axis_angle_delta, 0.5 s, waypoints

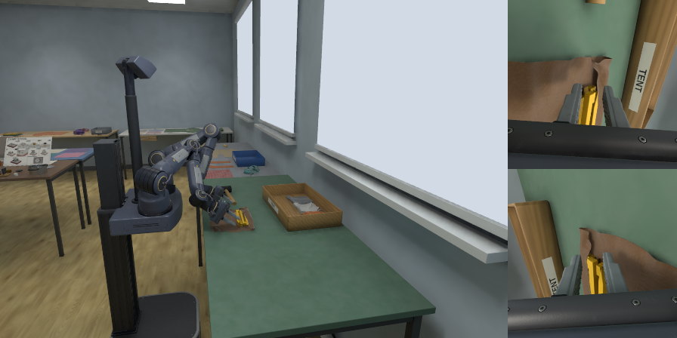R 443 -169 53, 80 0 -60, -60 -1 -80, 26. L 440 70 52, 80 1 -59, 59 0 80, 26. Base. Camera 260 -1587 688, 19 95 -25, 98 -19 0

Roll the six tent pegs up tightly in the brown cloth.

right position: -2.0 0.2 1.8; rotation: 0.01 1.00 0.00 15.5; gripper: 3.3
left position: -1.9 0.4 1.8; rotation: -0.02 1.00 0.01 16.0; gripper: 3.3
base: 0.0 0.0 0.0
